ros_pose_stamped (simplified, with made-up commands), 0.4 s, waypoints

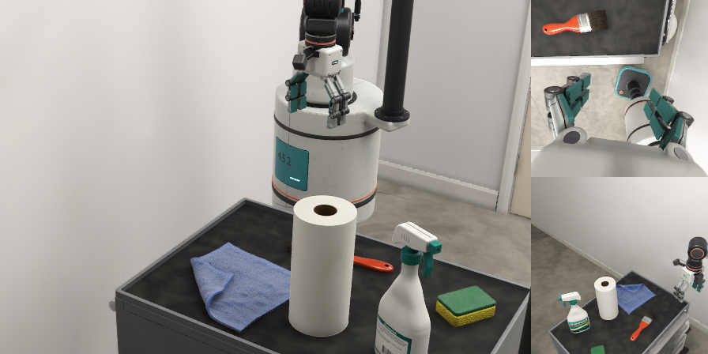R 352 292 1200, 0 0 -100, 3 -100 0, 104. Camera 1628 1509 1927, -61 -66 -45, -74 67 2
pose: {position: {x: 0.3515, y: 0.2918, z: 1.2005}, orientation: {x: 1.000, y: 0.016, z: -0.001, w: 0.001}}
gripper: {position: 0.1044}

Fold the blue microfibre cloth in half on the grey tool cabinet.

pose: {position: {x: 0.4212, y: 0.2244, z: 1.1850}, orientation: {x: 0.991, y: 0.133, z: 0.010, w: 0.013}}
gripper: {position: 0.0769}
